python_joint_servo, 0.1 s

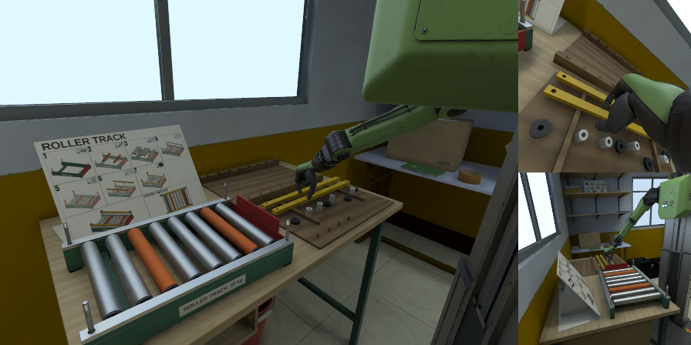R joints -39 55 108 -45 77, 305 -456 75, 2 -6 -100, 84 -54 5, 17, tips 15 24 124, 15 70 126, 6 43 75, -10 40 66. Torso joints 843. Base. Camera 101 376 445, 39 -86 -34, -90 -42 4
arm.servo_j([-0.686, 0.956, 1.882, -0.791, 1.340])
arm.gripper.move(0.017)
arm.move_thumb(0.015, 0.024, 0.124)
arm.move_index(0.015, 0.070, 0.126)
arm.move_middle(0.006, 0.043, 0.075)
arm.move_ring(-0.010, 0.040, 0.066)
torso.move(0.843)
base.move(0.000, 0.000, 0.000)

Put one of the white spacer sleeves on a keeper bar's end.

arm.servo_j([-0.767, 0.997, 1.891, -0.661, 1.308])
arm.gripper.move(0.018)
arm.move_thumb(0.014, 0.023, 0.125)
